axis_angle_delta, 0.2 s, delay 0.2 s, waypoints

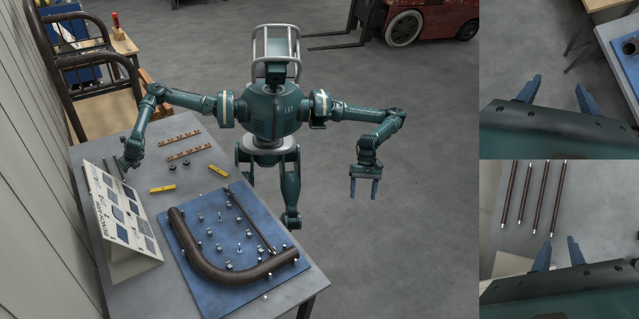R 219 -662 91, -30 -38 -87, -78 62 0, 31. L 454 329 151, 55 -6 -83, -10 -100 1, 68. Base. Camera 1295 -142 1100, -75 -1 -67, 0 100 -1

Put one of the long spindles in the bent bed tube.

right position: -6.8 -6.8 -1.2; rotation: 0.03 -0.01 -1.00 17.1
left position: 0.0 0.0 0.0; rotation: 0.30 0.25 0.92 0.4
base: 0.0 0.0 0.0
